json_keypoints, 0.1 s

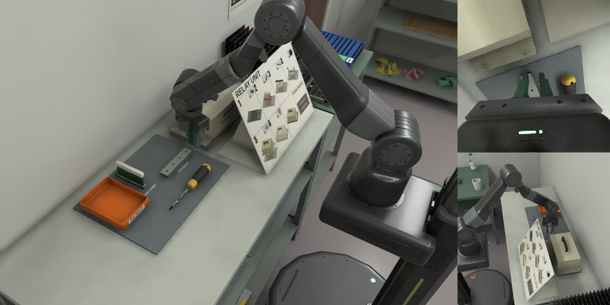R 629 74 63, -3 -5 -100, -97 24 2, 21. Base. Camera 74 901 934, 34 -66 -68, -87 -50 5
{"arm": {"points": [632.2, 79.5, 182.5, 648.9, 69.1, 62.4, 608.8, 79.1, 63.1]}, "base": [0.0, 0.0, 0.000]}

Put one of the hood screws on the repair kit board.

{"arm": {"points": [635.3, 43.7, 181.3, 651.5, 30.0, 61.4, 612.2, 43.0, 61.7]}}
